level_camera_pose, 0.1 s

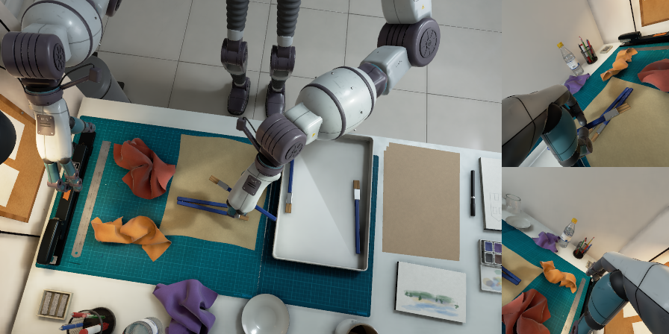R -383 812 272, 0 100 0, -14 0 -99, 119, tips 21 -14 152, 30 130 154, 6 130 155. L -9 955 199, 0 100 1, 51 -1 86, 0, tips 24 -44 133, 27 -70 136, 9 -56 78. Base. Camera 1038, 1 96 29, 100 -1 0
R404703318500600500486500401119t500500500i500500500m500500500 L498739300500600501551499586000t500500500i500500500m500500500 B500500500

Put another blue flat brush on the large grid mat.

L490741299500600500538500593000t501495498i501506497
